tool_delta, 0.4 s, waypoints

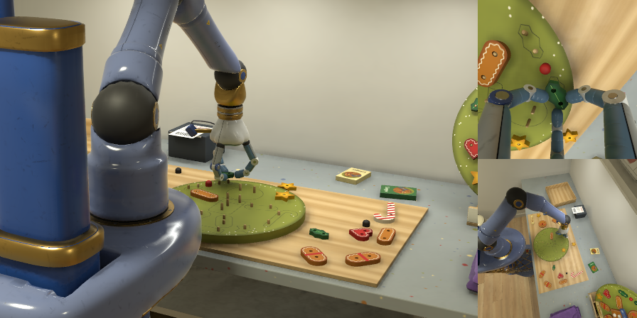R -13 606 1760, 0 100 0, 53 0 85, 27, tips 0 -23 132, 19 11 132, -17 10 131. Base. Camera 650, 0 30 95, 100 -2 0

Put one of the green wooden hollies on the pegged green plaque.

R502500504500500496498t500502499i499498499m500500500 B500500500
